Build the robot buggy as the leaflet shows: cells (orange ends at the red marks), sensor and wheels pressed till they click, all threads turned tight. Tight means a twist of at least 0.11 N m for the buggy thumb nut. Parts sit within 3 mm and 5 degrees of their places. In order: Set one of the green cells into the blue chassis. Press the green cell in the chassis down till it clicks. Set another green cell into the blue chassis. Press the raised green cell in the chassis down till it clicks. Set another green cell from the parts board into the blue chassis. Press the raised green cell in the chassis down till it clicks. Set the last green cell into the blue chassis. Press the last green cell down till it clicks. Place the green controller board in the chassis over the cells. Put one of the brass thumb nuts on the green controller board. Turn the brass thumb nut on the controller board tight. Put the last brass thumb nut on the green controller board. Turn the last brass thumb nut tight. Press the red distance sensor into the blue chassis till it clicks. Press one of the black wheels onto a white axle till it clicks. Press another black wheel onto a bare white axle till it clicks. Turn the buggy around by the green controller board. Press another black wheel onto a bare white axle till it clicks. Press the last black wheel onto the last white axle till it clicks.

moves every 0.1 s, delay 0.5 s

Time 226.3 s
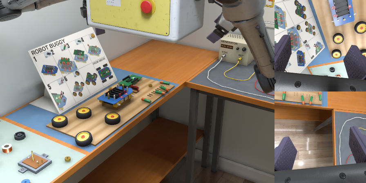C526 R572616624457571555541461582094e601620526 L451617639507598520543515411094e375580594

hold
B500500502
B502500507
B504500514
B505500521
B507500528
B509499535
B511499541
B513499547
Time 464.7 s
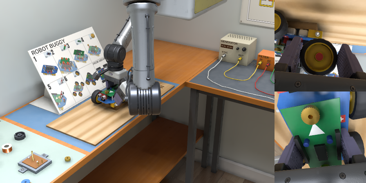C526 R470688634500600500426500567062e510598690 L479682606458580543430500429063e500630506

L500519501e497501504
L499527501
L498530503
L497525504
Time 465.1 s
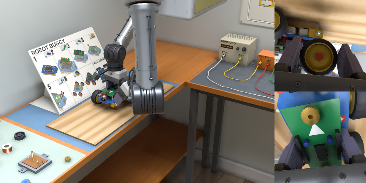C526 R470688634500600500426500568062e510598690 L479682607455579542431500427063e501630507

L496516505500499500500
L497507503
L499502501
hold
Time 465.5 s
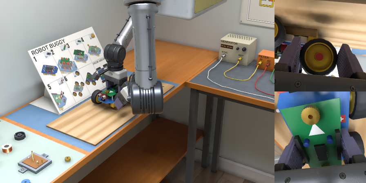C526 R470688634500600500426500568062e510598690 L479689607455578543432500427063e501631509

hold
L499500501
L498500501
L497500502
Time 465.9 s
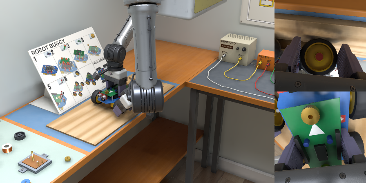C526 R470688634500600500426500568062e510598690 L477697609454578542432500426063e501632513

L496500503
L496500504
L495500504
R502499498499499499500 L495500504
R503500497499498498500 L495500504
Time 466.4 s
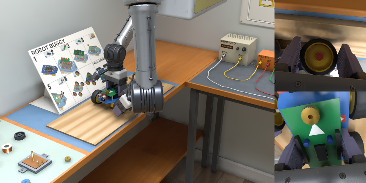C526 R470688634500600500426500568062e510598690 L477697609454578542432500427063e501632513

R504500496498497498500 L495500504
R506500494497497497500 L493500506
R507501493497496497500 L492500507
R508501492497495496500 L491500508
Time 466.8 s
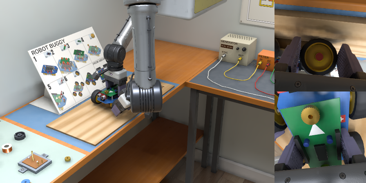C526 R470688634500600500427500568062e510598690 L475697610455578542432500427063e500633514

R509501492
hold
hold
hold
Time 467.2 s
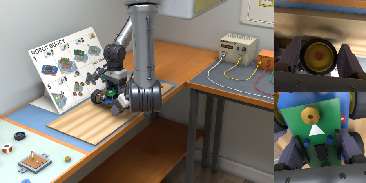C526 R470688634500600500426500568062e510598690 L475697611455579542432500427063e500633515

R507501493497496497500 L493500505
R505500495498498498500 L495500503
R503500496499499498500 L497500501
R502499498499499499500 L499500500
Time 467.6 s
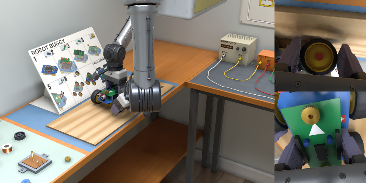C526 R470688634500600500426500568062e510598690 L475697611455579542432500427063e500633515

R501499498 L501500498
R501499499500500499500 L502500498
R500499500 L502500498
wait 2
R499501501499501499513 L501500499501500500513
hold
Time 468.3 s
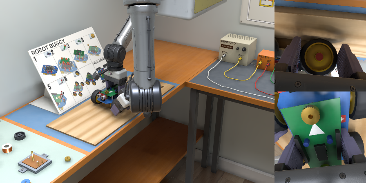C526 R470688634500600500426500567062e510598690 L475697611455579542432500427063e500633515

hold
hold
R500501501500500500500
R501500500500500500500
R501494500 L501495499e497499497
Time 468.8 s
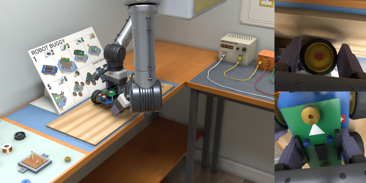C526 R470688633500600500426500567062e510598690 L475697611455579542432500427063e500633514

R500484500 L503485497e497498492
R502471503 L504475491
R509461506 L505467482
R514457510 L505464474
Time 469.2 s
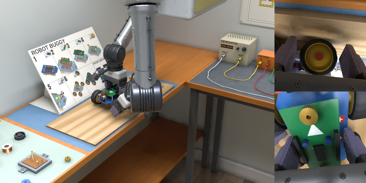C526 R470688634500600500426500568075e510598690 L475697610455578543432501427076e500633514

R517457512 L503465471
R516464512 L502471474
R513474509 L501479481e496489479
R508485505 L500488489
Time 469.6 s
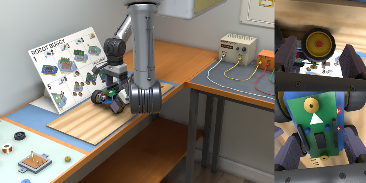C526 R471679634500600500426500568075e509595693 L477690607455578543432501427076e500632510

L500496495
hold
L500500500
hold
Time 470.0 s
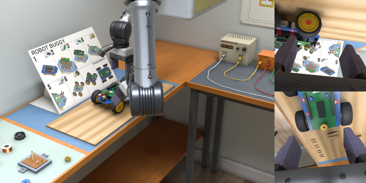C526 R478663639500600500426500568075e513585704 L478676596455578543432501427076e500626497

hold
R500500500
hold
hold
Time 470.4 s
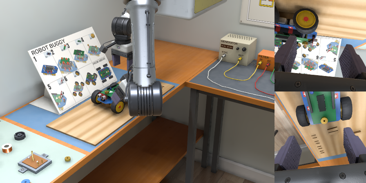C526 R479660640500600500426500568075e514582706 L478674594455578543432501427076e499624494

hold
hold
hold
hold
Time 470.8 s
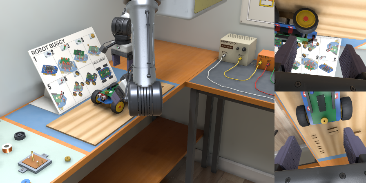C526 R479660640500600500426501568075e514582706 L478674594455578543432501427076e499624494

hold
hold
hold
hold
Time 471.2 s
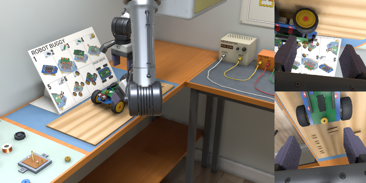C526 R479660640500600500426501568075e514582706 L478674594455578543432501427076e499624494

done
